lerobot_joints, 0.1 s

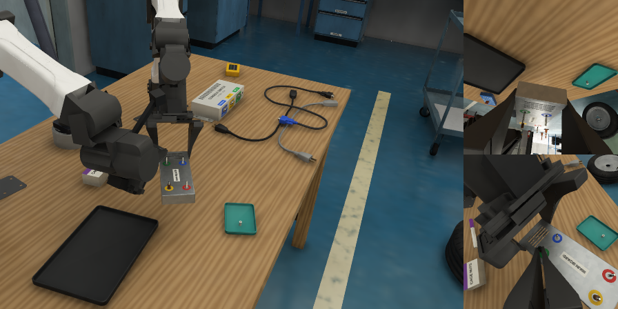R joints 11 19 94 60 39 99, 404 -73 169, -6 78 -63, 100 9 1, 5. L joints 44 21 80 47 90 -1, 387 -19 129, 37 -36 -85, 71 71 0, 64. Camera 905 -619 635, -44 72 -53, 82 57 8
{"right_j1.pos": 10.7, "right_j2.pos": 18.6, "right_j3.pos": 94.2, "right_j4.pos": 59.7, "right_j5.pos": 39.4, "right_j6.pos": 99.2, "right_grip.pos": 6, "left_j1.pos": 44.4, "left_j2.pos": 21.2, "left_j3.pos": 80.5, "left_j4.pos": 47.0, "left_j5.pos": 89.9, "left_j6.pos": -0.6, "left_grip.pos": 85}

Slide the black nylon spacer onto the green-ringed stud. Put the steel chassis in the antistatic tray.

{"right_j1.pos": 11.3, "right_j2.pos": 18.7, "right_j3.pos": 94.4, "right_j4.pos": 59.2, "right_j5.pos": 39.5, "right_j6.pos": 100.1, "right_grip.pos": 0, "left_j1.pos": 44.4, "left_j2.pos": 21.2, "left_j3.pos": 80.5, "left_j4.pos": 47.0, "left_j5.pos": 89.9, "left_j6.pos": -0.6, "left_grip.pos": 71}
